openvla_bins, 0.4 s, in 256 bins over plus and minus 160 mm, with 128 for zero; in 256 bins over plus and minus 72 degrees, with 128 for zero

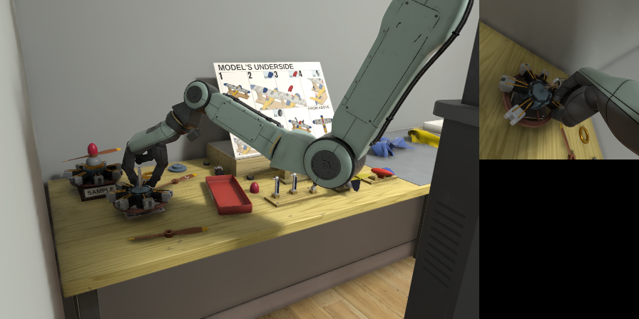R -241 54 918, -14 89 44, -99 -10 -12, 15, tips 19 40 148, 30 73 150, 7 75 150, -14 52 68. Camera 1196, 2 -95 -31

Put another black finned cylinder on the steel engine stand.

128 122 126 121 128 127 0 128 128 128 128 128 128 128 128 128 128 128 128
